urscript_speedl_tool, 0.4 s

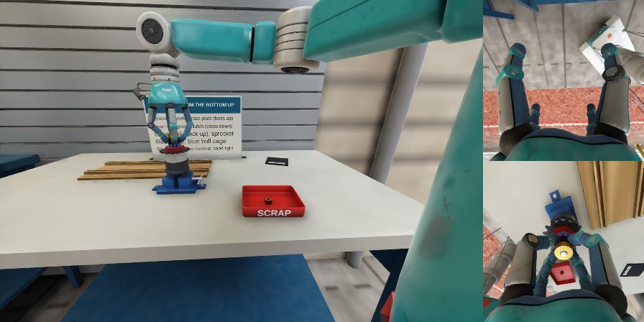R -174 74 408, -1 100 0, 89 1 46, 22, tips 0 -17 122, 18 0 122, 0 18 122, -17 0 122. L -456 86 4, 0 100 0, 70 0 72, 126, tips 0 73 123, 73 0 123, 0 -73 123, -73 0 123. Base. Head -46 18. Camera 217, 0 32 95, 100 0 0

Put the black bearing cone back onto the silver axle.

speedl(in_tool([0.000, 0.000, 0.000, 0.00, 0.00, 0.26]), a=5) # right
rq_move(241) # right
set_thumb([0.000, 0.000, 0.000]) # right
set_index([0.000, 0.000, 0.000]) # right
set_middle([0.000, 0.000, 0.000]) # right
set_ring([0.000, 0.000, 0.000]) # right
speedl(in_tool([0.000, 0.000, 0.000, 0.00, 0.00, 0.00]), a=5) # left
rq_move(0) # left
set_thumb([0.000, 0.000, 0.000]) # left
set_index([0.000, 0.000, 0.000]) # left
set_middle([0.000, 0.000, 0.000]) # left
set_ring([0.000, 0.000, 0.000]) # left
set_base([0.000, 0.000, 0.000])
set_head([0.00, 0.00])
